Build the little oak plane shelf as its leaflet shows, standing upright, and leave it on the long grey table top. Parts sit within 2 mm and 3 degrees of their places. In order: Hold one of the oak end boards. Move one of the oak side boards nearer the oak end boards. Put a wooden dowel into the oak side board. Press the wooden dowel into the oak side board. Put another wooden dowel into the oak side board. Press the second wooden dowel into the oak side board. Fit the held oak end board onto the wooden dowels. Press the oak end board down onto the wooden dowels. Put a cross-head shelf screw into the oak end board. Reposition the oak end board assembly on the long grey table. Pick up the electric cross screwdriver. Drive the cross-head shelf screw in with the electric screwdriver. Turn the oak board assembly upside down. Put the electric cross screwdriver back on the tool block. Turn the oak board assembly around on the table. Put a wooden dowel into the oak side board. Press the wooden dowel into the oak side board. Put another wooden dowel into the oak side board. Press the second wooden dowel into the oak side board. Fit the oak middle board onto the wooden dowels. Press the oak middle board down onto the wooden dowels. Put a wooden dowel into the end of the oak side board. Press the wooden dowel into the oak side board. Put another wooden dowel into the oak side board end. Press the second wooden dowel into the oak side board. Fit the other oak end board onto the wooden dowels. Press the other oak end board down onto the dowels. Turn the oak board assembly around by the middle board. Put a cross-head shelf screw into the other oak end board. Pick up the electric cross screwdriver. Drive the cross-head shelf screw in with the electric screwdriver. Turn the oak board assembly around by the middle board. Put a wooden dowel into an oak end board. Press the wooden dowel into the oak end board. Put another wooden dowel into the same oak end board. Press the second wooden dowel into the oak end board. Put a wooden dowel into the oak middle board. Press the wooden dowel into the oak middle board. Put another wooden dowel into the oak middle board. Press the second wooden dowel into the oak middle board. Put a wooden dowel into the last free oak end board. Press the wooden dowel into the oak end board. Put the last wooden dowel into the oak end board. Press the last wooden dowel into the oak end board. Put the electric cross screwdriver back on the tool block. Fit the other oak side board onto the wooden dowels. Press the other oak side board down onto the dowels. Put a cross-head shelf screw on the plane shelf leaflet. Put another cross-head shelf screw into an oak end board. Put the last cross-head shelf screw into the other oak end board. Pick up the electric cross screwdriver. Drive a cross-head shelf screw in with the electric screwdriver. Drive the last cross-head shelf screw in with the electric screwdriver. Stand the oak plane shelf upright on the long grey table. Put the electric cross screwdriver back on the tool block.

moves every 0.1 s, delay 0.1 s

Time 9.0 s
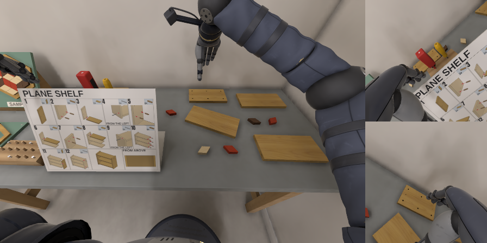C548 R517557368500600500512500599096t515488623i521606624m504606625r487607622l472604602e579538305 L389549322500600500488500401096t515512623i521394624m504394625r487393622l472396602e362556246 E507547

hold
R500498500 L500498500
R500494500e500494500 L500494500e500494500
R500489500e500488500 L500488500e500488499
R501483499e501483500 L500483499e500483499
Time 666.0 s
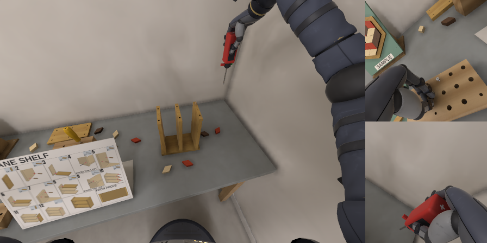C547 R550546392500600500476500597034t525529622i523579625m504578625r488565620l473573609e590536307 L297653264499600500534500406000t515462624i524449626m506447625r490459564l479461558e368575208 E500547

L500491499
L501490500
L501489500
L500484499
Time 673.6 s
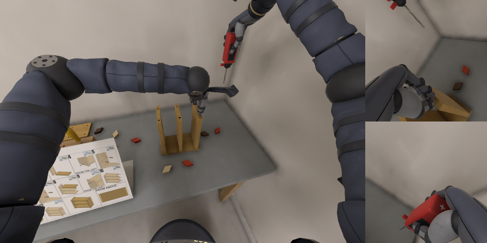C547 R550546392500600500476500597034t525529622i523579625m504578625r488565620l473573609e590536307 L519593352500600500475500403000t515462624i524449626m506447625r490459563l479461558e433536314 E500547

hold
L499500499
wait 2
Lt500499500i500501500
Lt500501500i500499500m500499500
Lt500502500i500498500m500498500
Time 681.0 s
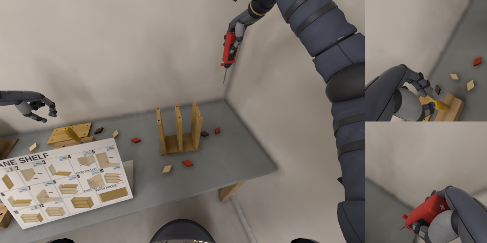C547 R550546392500600500476500597034t525529622i523579625m504578625r488565620l473573609e590536307 L367589337499600500470500405016t515468624i524438625m506438625r490459566l479461560e361552237 E500547

L450508483500499500500
L449508483500498500500
L449508483
L450508483500498500500
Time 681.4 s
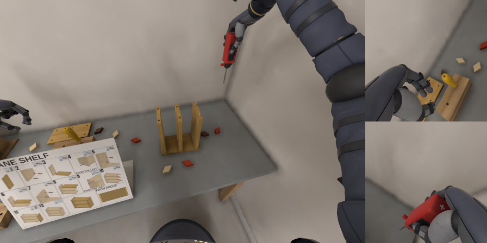C547 R550546392500600500476500597034t525529622i523579625m504578625r488565620l473573609e590536307 L344592329500600500472500404016t515468624i524438625m506438625r490459566l479461560e361552233 E500547

L451511481500496500500
L454515478500494501500
Re500500500 L460521473500491501500e500505491
L466526469500487500500e501506483
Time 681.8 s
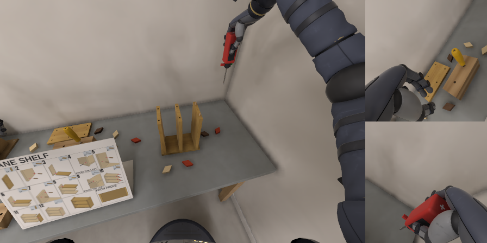C547 R550546392500600500476500597034t525529622i523579625m504578625r488565620l473573609e591536307 L323598320500600500479500402016t515468624i524438625m506438625r490459566l479461560e361552234 E500547

L473530466500484500500e502506476
L479533464500482501500e503505469
L483533465500481501500e505505468
L484534465500481500500
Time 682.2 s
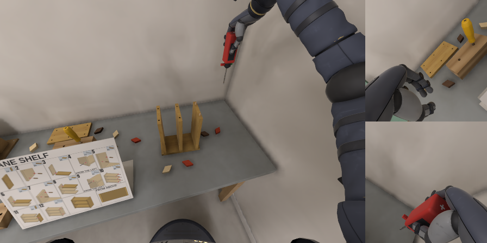C547 R550546392500600500476500597034t525529622i523579625m504578625r488565620l473573609e590536307 L312612306500600500504500400016t515468624i524438625m506438625r490459566l479461560e361554224 E500547

L484534466501482500500
L484534466500482500500
L484533466500481500500
L484533465500481501500
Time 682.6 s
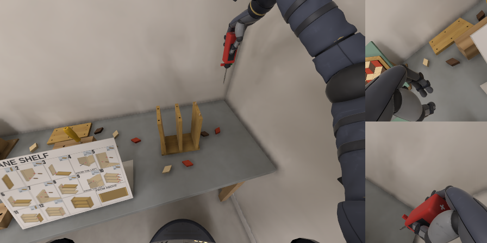C547 R550546392500600500476500597034t525529622i523579625m504578625r488565620l473573609e590536307 L305627291500600500532500405016t515468624i524438625m506438625r490459566l479461560e363556214 E500547

L484534465500482501500
L484533466500482500500
L485529470500484500500
L488523476500487500500
